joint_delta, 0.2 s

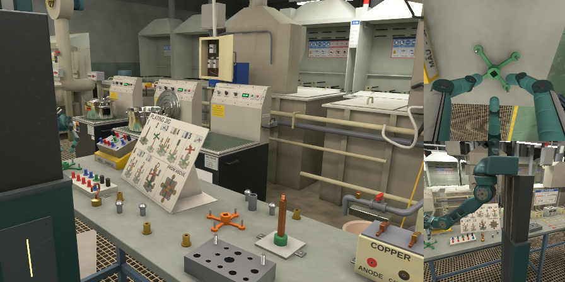R joints 30 47 57 -40 -97 -104, 514 -335 88, 0 0 -100, 41 91 0, 47, tips 0 -32 152, 27 16 153, -27 16 153. Torso joints 718. Base. Camera -992 175 491, 71 -66 -24, -68 -73 1

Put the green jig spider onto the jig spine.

R497489497501509512500t500500501i500500500m500500500 B500500500
